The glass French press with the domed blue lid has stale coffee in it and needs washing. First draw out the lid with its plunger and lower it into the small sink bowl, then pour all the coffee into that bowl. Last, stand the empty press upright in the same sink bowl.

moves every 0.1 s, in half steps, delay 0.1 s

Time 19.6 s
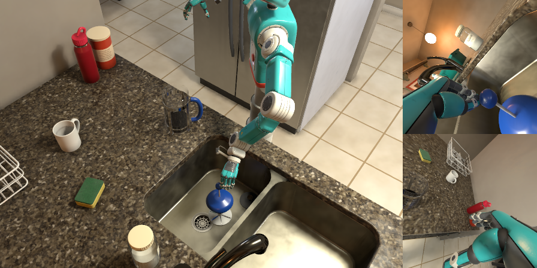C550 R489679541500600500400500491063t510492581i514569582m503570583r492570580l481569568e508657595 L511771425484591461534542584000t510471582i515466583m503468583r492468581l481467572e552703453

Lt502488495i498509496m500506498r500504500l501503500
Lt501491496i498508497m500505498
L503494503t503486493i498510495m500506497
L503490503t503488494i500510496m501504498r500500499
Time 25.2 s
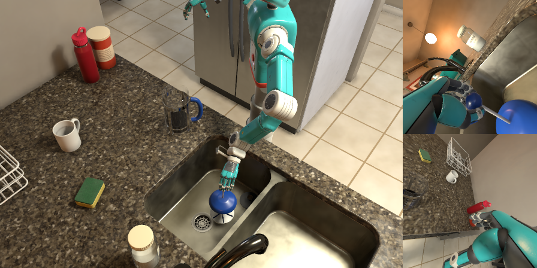C550 R489679541500600500400500491063t510492581i514569582m503570583r492570580l481569568e508657595 L511768422484591461534542584019t509484582i514456583m502455583r492462580l481460573e554701453

L515502484
L511508488
L507514496
L504518498
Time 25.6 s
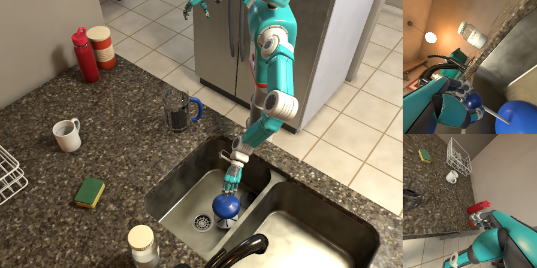C550 R489679541500600500400500491063t510492581i514569582m503570583r492570580l481569568e508657595 L513769418484591461534542584019t509484582i514456583m502455583r492462580l481460573e554701453

L503518503
L503516503
L501514501t502489497
L501508501
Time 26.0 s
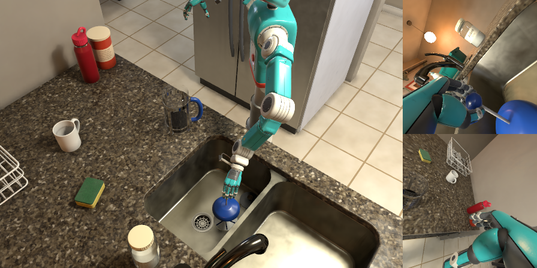C550 R489679541500600500400500491063t510492581i514569582m503570583r492570580l481569568e508657595 L513774418484591461534542584019t509484582i514456583m502455583r492462580l481460573e552704454

L502504504
hold
hold
L501498501t501492498i500506498
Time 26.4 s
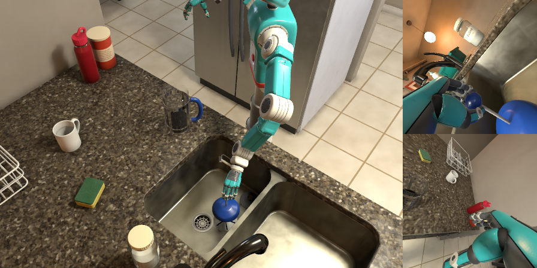C550 R489679541500600500400500491063t510492581i514569582m503570583r492570580l481569568e508657595 L513775418484591461534542584018t510484582i514456583m502455583r492462580l481460573e552706454

Lt500497500i500502500m500501500
Lt500501500i500499500m500499500r500499500l500499500
Lt500503500i500497500m500496500r500496500l500496500
Lt500505500i500495500m500494500r500494500l500494500
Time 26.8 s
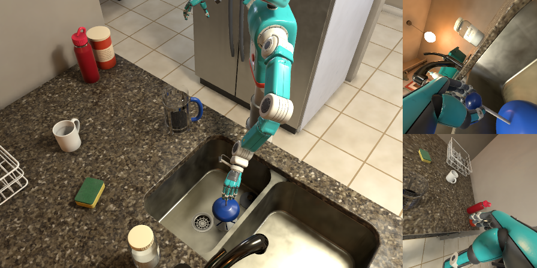C550 R489679541500600500400500491063t510492581i514569582m503570583r492570580l481569568e508657595 L513775418484591461534542584021t510486582i514455583m502455583r492462580l481460573e552706454

Lt500508500i500490500m500492500r500487500l500487500
Lt500506500i500493500l500489500
Lt500503500r500491500l501491499
hold
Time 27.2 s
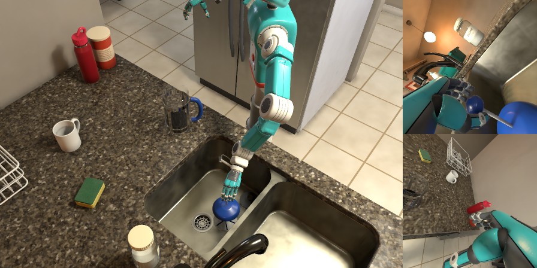C550 R489679541500600500400500491063t510492581i514569582m503570583r492570580l481569568e508657595 L513775418484591461534542584037t510493582i514446583m502447583r491449580l481447573e552706454

Lt500499500m501500500
hold
L503494503
L503488506
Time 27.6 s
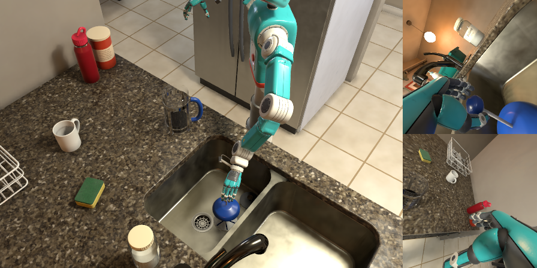C550 R489679541500600500400500491063t510492581i514569582m503570583r492570580l481569568e508657595 L513775418484591461534542584037t510493582i514446583m503446583r491446580l482444572e552706454

L504478507
L505470510t500499500
L507460512
L508452515
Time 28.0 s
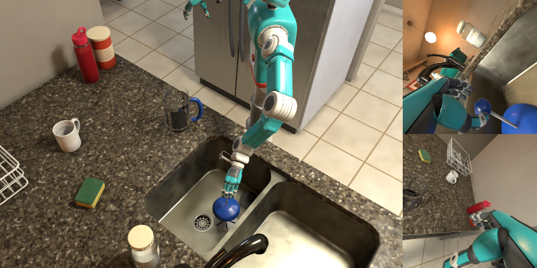C550 R489679541500600500400500491063t510492581i514569582m503570583r492570580l481569568e508657595 L514770419484591461534542584036t510492582i514446583m503446583r491446580l482444572e554703453

L503442520500502500500
L498434526500508500500
L487422537500514497500
L473414549500520497500t500498500l500501500
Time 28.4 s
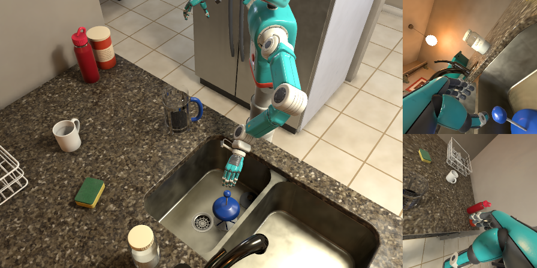C550 R489679541500600500400500491063t510492581i514569582m503570583r492570580l481569568e508657595 L513757424483591462537542583036t510492582i514446583m503446583r491446580l482444572e560694452

L457410558500530497500t500499500
L444408563500536497500t500499500
L438406566501538496500t500501500i500501499
L437406567501538496500t500499500i500500499e504496501
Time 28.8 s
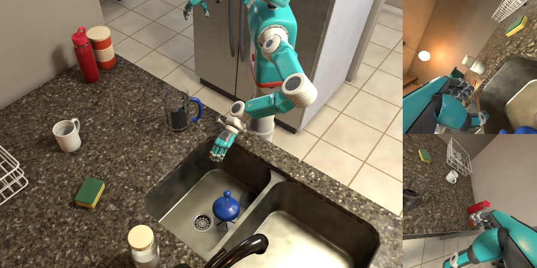C550 R489679542500600500400500491063t510492581i514569582m503570583r492570580l481569568e508657595 L503738436477591466556541573035t510491582i514446583m503446583r491446580l482445572e566685452

L438408568500538497500t500501500i500501500
L440408567500538497500t499500500m500501500
L443416567501542496500t499500500
L450426565501546496500t500499500r500501500
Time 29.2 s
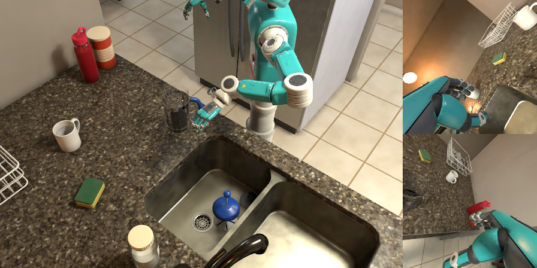C550 R489679541500600500400500491063t510492581i514569582m503570583r492570580l481569568e508657595 L489719450472592474575538554034t510491582i514447583m503447583r491446580l482445572e565685452

L461448565501550496500
L474470563501556496500l500501500
L488492560501564493500
L496508560501568493500
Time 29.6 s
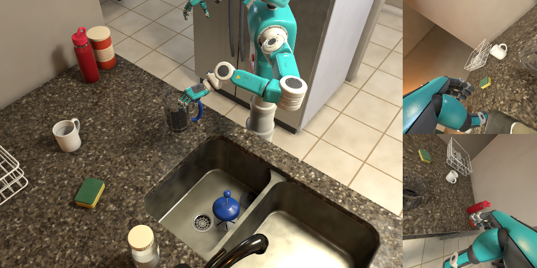C550 R489679541500600500400500491063t510492581i514569582m503570583r492570580l481569568e508657595 L481710464468594487591534522033t510491582i514447583m503447583r491447580l482446572e559687452

L500516558503570494500
L500518558503570494500t500498500i500501500
L498518558501570493500t500499500m500501500
L498518558501570493500
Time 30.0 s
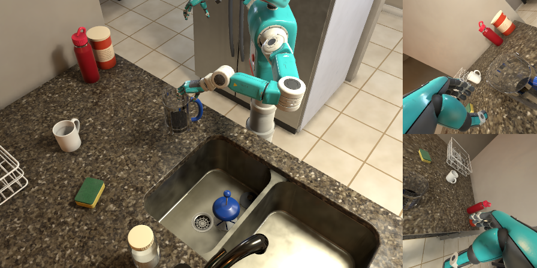C550 R489679541500600500400500491063t510492581i514569582m503570583r492570580l481569568e508657595 L481713476470595505592530474032t510490582i514448583m503447583r491447580l482446572e558688452

L499516554501564493500t500501500
L501512545501554496500
L501508534500538497500
L504506523500524497500
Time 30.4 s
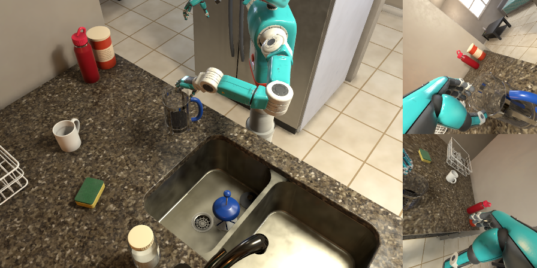C550 R489679541500600500400500491063t510492581i514569582m503570583r492570580l481569568e508657595 L480716486479596517574527438032t510490582i514448583m503448583r491447580l482446572e550693452

hold
L503500506500504500500
L503498503
hold
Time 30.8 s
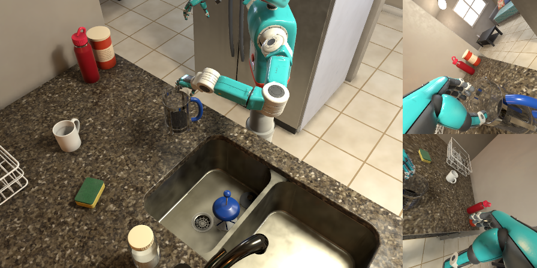C550 R489679541500600500400500491063t510492581i514569582m503570583r492570580l481569568e509657595 L480717488482597519569526432032t510490582i514448583m503448583r491447580l482446572e548694452

L501500501
L501508501
L503516503t500498500i500502500r500502500l500501500
L504528501497498500500t500499500i500501500m500501500
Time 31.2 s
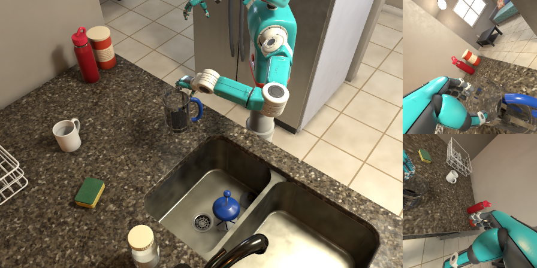C550 R489679541500600500400500491063t510492581i514569582m503570583r492570580l481569568e508657595 L480718488482597518569526432032t510490582i514448583m503448583r491447580l482446572e548695452

L504538501r500503500l500503500
L503542503t501489498i499506499m500503499e497502500
L503542503t500496500i500503500m500504500r500503500l500503500e496504502
L501536501t501488498i500507499m500504500
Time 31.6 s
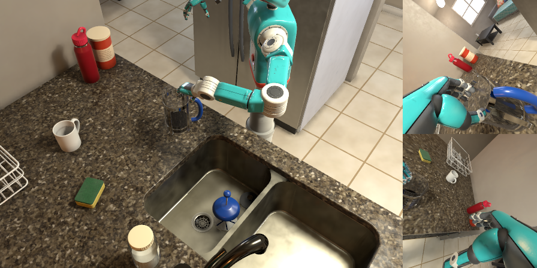C550 R489679541500600500400500491063t510492581i514569582m503570583r492570580l481569568e508657595 L480726488481597517569525433023t510484581i514452583m503450582r491450580l482449572e548695452

L503528503t500502501i500500501r500502500l500502500
L503518503t500494499i500504499
L503512503t499505501i500498500
hold
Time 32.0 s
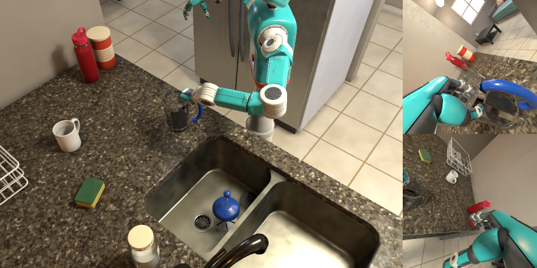C550 R489679541500600500400500491063t510492581i514569582m503570583r492570580l481569568e508657595 L480732488481597517570525433016t510480581i514456582m503453582r491453580l482451572e548697453

hold
Lt500496500i500504500m500504500r500505500l500505500
Li500504500
Li500505500m500504500r500505500l500505500
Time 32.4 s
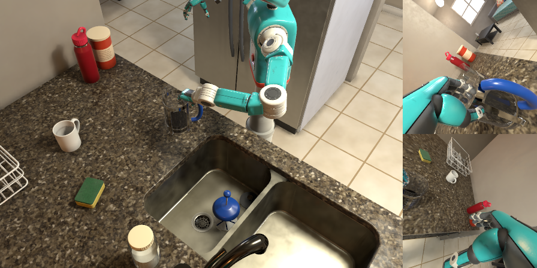C550 R489679541500600500400500491063t510492581i514569582m503570583r492570580l481569568e508657595 L480733488481597517570525433017t510482582i514456583m503455582r491455580l482454572e548697453

Lt500496500i500504500m500505500r500505500l500505500
Lt500497500i500504500r500505500l500504500
Lt500496500i500505500m500505500r500505500l500504500
Lt500496500i500499500m500505500r500505500l500505500
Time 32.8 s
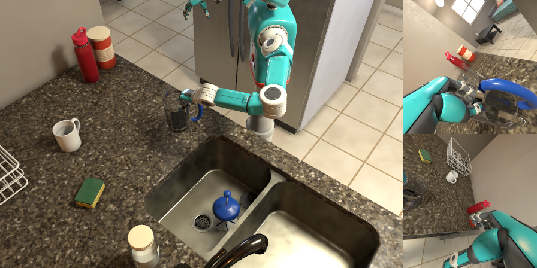C550 R489679541500600500400500491063t510492581i514569582m503570583r492570580l481569568e508657595 L480733488481597517570525433007t510477582i514460583m503461583r491461580l482459572e548697453

Lt500496500i500499500m500505500r500505500
Lt500496500m500505500r500504500l500505500
Lt501491497i500506498m500501499l500501500
Lt503476486i499515494m500505496l501502500
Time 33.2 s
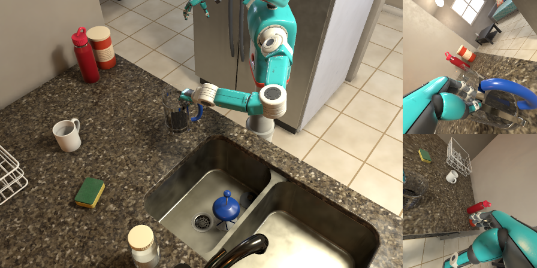C550 R489679541500600500400500491063t510492581i514569582m503570583r492570580l481569568e508657595 L480732488481597517569525433002t510475583i514460583m503466583r491466581l481464572e548697453

Lt506467474i499521489m500508494l501502499
Lt503474482i499516493m500507496r501506497
Lt502475483i500516492m501507496r502507497l500503499
Lt501476484i500517492m502507496l500502499
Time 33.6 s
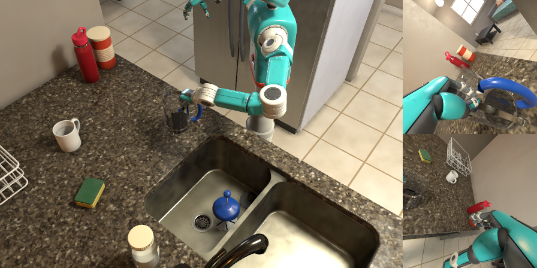C550 R489679541500600500400500491063t510492581i514569582m503570583r492570580l481569568e508657595 L480733488482597517570525433000t512471581i513462582m501466582r491468580l482464572e548697453

L503490503
L503482503r500504498
L503468503t501473481i500517491
L503458503t502470477i500518490m501507496r500504498
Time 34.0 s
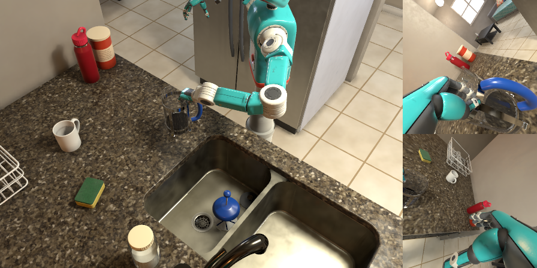C550 R489679541500600500400500491063t510492581i514569582m503570583r492570580l481569568e508657595 L480731488482597517570525433000t512472581i513463582m502467581r492469580l482466571e548696453

L503450503t503467473i500520488m501508495
L503452503t503467471i499521488
L503462503
L503474503
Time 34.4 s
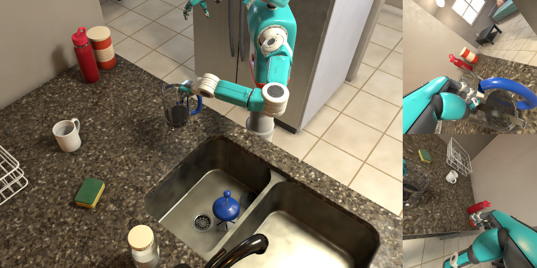C550 R489679542500600500400500491063t510492581i514569582m503570583r492570580l481569568e509657595 L480722488482597517570525433000t512471581i513463582m503467581r491469580l482466571e548694452

hold
hold
Lt502468473i499522487
hold
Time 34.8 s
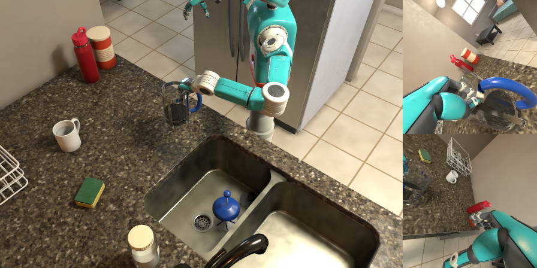C550 R489679541500600500400500491063t510492581i514569582m503570583r492570580l481569568e509657595 L480720488482597517570525433000t513471581i513463582m503467581r491469580l482466571e548694452

hold
hold
L502494504
Lt501468473i499521487r502505497l501501500
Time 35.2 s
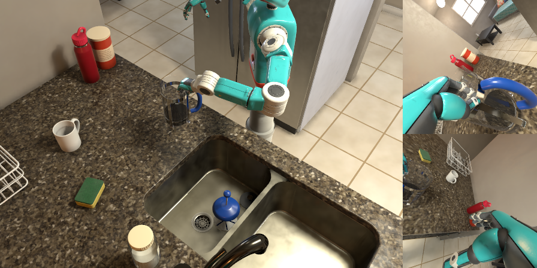C550 R489679541500600500400500491063t510492581i514569582m503570583r492570580l481569568e509657595 L480720488482597517570525433000t513471581i513463582m503467581r491469580l482466571e548694452

L502496504
hold
Lt500468473r501506496
hold
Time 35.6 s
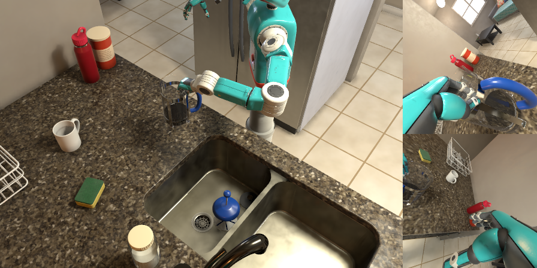C550 R489679541500600500400500491063t510492581i514569582m503570583r492570580l481569568e509657595 L480720488482597517570525433000t513471581i513463582m503467581r492469580l483466571e548694452

L503494500501496501500
L503494497501492501500
L498492490500484500500
L495492482498474496500
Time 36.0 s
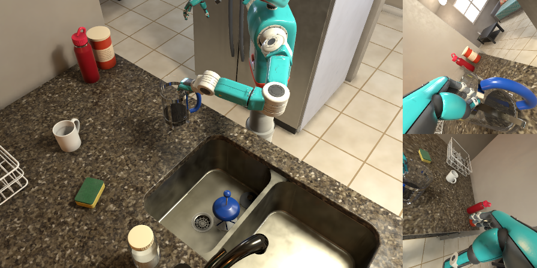C550 R489679541500600500400500491063t510492581i514569582m503570583r492570580l481569568e509657595 L480720487482597517573525436000t512471581i513463582m503467581r491469580l482466571e549694452

L493490472498462496500
L490488464497452494500
L487488461496446493500
L486488459497444492500
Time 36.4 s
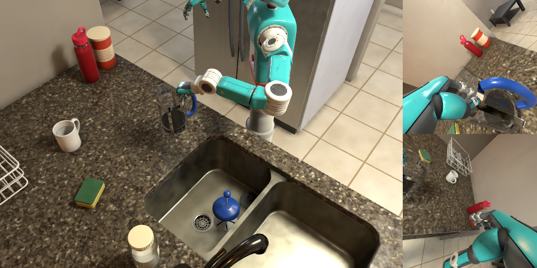C550 R489679541500600500400500491063t510492581i514569582m503570583r492570580l481569568e509657595 L477719480483598509589520460000t512471581i513463582m503467581r491469580l482466571e550693452

L486488459498444493500
L487488461500444492500
L489490465501444487500l499501500
L489490468502446486500
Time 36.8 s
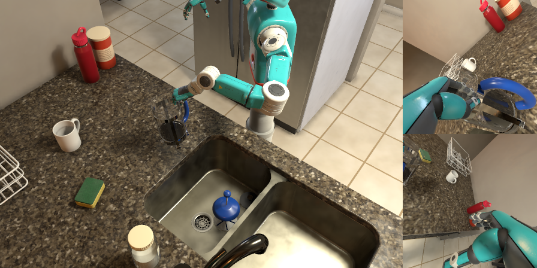C550 R489679541500600500400500491063t510492581i514569582m503570583r492570580l481569568e509657595 L474717470488599503599512499000t512471581i513463582m503467581r491469579l482466571e548693452

L488490469504446484500
L489490471505446483500
L491492472506446481500
L491492472508446483500i499522486l501502500
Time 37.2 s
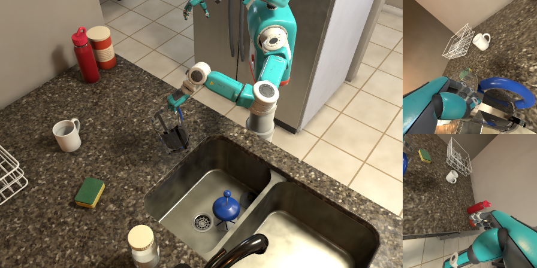C550 R489679541500600500400500491063t510492581i514569582m503570583r492570580l481569568e509657595 L471717463500600504592499538000t512471581i513463582m503467581r491469579l482466572e540694454

L492492473509448484500
L495494476512448484500e457490520
L495494479515448484500
L497494483519448485500
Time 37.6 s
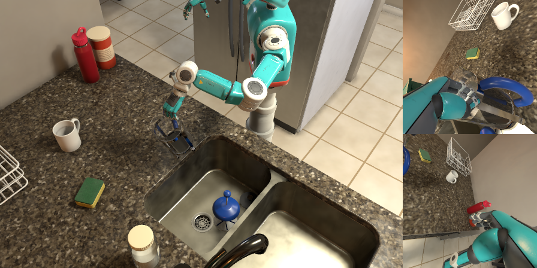C550 R489679541500600500400500491063t510492581i514569582m503570583r492570580l481569568e509657595 L469716457509598515569483570000t512471581i513463582m503467581r491470579l482467572e532694458

L497496486521450487500
L498498487521450487500
L500498486522448488500
L501498487522448491500
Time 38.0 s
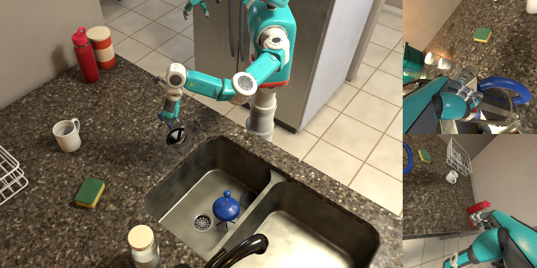C550 R489679541500600500400500491063t510492581i514569582m503570583r492570580l481569568e509657595 L468716454510593534537465586000t512471581i513463582m503467581r491470579l482468572e524692462

L503498491525450494500m500508496r502506497l499502499
L505500494527452498500
L507500496527452501500r502505498
L510502498527450503500i498522486m498507495r502503498
